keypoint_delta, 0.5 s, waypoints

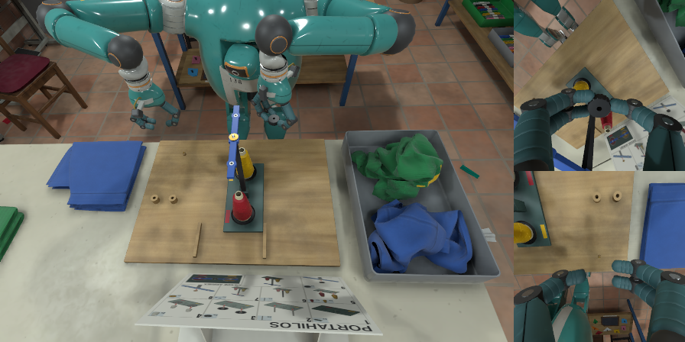R -317 581 567, 0 100 -1, -100 0 2, 32, tips 0 -26 130, 12 24 131, -12 24 131. L 14 531 515, 0 100 0, 70 0 -72, 20, tips 0 21 129, 12 -15 130, -12 -18 131. Base. Camera 1622, -5 83 56, 100 6 0

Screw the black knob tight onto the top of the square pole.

R500500500t500500500i500500500m500500500 L460437468495500519505500482t500492496i500506498m500509496 B500500500
